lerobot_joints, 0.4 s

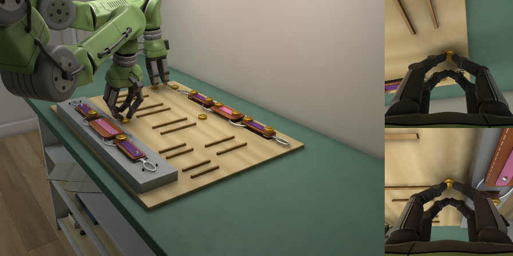R joints -35 -5 25 83 150 118 -3, 397 75 39, 0 20 -98, -100 0 0, 9, tips 18 -10 147, 18 15 147, -18 6 146, -18 -5 146. L joints 6 27 9 59 149 106 35, 620 247 38, 12 -3 -99, 26 97 0, 9, tips 18 12 147, 18 -13 147, -18 -7 146, -18 4 146. Torso joints 779. Base. Camera -7 -791 442, 54 72 -43, 81 -59 2
{"right_j1.pos": -35.0, "right_j2.pos": -4.6, "right_j3.pos": 24.9, "right_j4.pos": 82.7, "right_j5.pos": 149.7, "right_j6.pos": 118.1, "right_j7.pos": -3.4, "right_grip.pos": 7, "right_thumb_x.pos": 18.5, "right_thumb_y.pos": -10.0, "right_thumb_z.pos": 147.1, "right_index_x.pos": 18.4, "right_index_y.pos": 14.8, "right_index_z.pos": 147.1, "right_middle_x.pos": -18.4, "right_middle_y.pos": 5.9, "right_middle_z.pos": 145.5, "right_ring_x.pos": -18.4, "right_ring_y.pos": -5.0, "right_ring_z.pos": 145.9, "left_j1.pos": 6.3, "left_j2.pos": 26.8, "left_j3.pos": 9.2, "left_j4.pos": 58.7, "left_j5.pos": 148.5, "left_j6.pos": 106.5, "left_j7.pos": 35.1, "left_grip.pos": 7, "left_thumb_x.pos": 18.2, "left_thumb_y.pos": 12.0, "left_thumb_z.pos": 147.1, "left_index_x.pos": 18.4, "left_index_y.pos": -12.9, "left_index_z.pos": 147.4, "left_middle_x.pos": -18.4, "left_middle_y.pos": -6.5, "left_middle_z.pos": 145.7, "left_ring_x.pos": -18.4, "left_ring_y.pos": 4.2, "left_ring_z.pos": 145.8, "t1.pos": 779.2, "forward.pos": 0.0, "left.pos": 0.0, "turn_left.pos": 0.0}

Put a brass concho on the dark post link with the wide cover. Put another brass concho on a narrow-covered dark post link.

{"right_j1.pos": -35.0, "right_j2.pos": -6.3, "right_j3.pos": 31.1, "right_j4.pos": 85.3, "right_j5.pos": 143.5, "right_j6.pos": 129.0, "right_j7.pos": -9.3, "right_grip.pos": 0, "right_thumb_x.pos": 18.5, "right_thumb_y.pos": -3.0, "right_thumb_z.pos": 144.1, "right_index_x.pos": 18.4, "right_index_y.pos": 4.8, "right_index_z.pos": 143.1, "right_middle_x.pos": -18.4, "right_middle_y.pos": 0.9, "right_middle_z.pos": 143.5, "right_ring_x.pos": -18.4, "right_ring_y.pos": 0.0, "right_ring_z.pos": 142.8, "left_j1.pos": 6.3, "left_j2.pos": 24.1, "left_j3.pos": 15.0, "left_j4.pos": 63.4, "left_j5.pos": 142.7, "left_j6.pos": 117.6, "left_j7.pos": 30.7, "left_grip.pos": 0, "left_thumb_x.pos": 18.2, "left_thumb_y.pos": -1.7, "left_thumb_z.pos": 141.1, "left_index_x.pos": 18.4, "left_index_y.pos": 7.3, "left_index_z.pos": 138.2, "left_middle_x.pos": -18.4, "left_middle_y.pos": 7.6, "left_middle_z.pos": 138.4, "left_ring_x.pos": -18.4, "left_ring_y.pos": -10.7, "left_ring_z.pos": 137.7, "t1.pos": 779.3, "forward.pos": 0.0, "left.pos": 0.0, "turn_left.pos": 0.0}
